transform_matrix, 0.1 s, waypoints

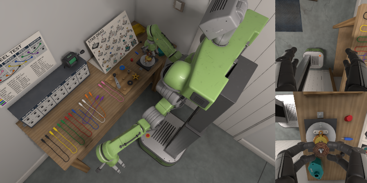R 464 -218 93, 1 0 -100, 100 1 1, 27, tips 18 -22 130, 18 21 130, -18 22 130, -18 -22 130. L 151 567 190, 1 -1 -100, 100 0 1, 126, tips 18 74 147, 18 -74 147, -18 -74 147, -18 74 147. Base. Camera -26 639 1309, 26 -39 -88, -79 -62 4
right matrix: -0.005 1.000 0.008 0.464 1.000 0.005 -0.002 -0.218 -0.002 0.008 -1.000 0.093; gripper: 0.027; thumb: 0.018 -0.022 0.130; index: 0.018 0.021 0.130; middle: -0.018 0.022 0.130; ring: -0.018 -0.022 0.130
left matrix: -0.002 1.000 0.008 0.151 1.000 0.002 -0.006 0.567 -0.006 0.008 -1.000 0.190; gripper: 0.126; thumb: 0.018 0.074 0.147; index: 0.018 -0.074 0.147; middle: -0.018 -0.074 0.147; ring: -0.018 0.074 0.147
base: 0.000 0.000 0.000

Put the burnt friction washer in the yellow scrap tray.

right matrix: -0.007 1.000 0.000 0.464 1.000 0.007 -0.004 -0.221 -0.004 0.000 -1.000 0.102; gripper: 0.012; thumb: 0.018 -0.019 0.129; index: 0.018 0.016 0.127; middle: -0.018 0.015 0.127; ring: -0.018 -0.016 0.127
left matrix: 0.008 1.000 -0.001 0.151 1.000 -0.008 -0.002 0.567 -0.002 -0.001 -1.000 0.190
base: 0.001 0.000 0.000
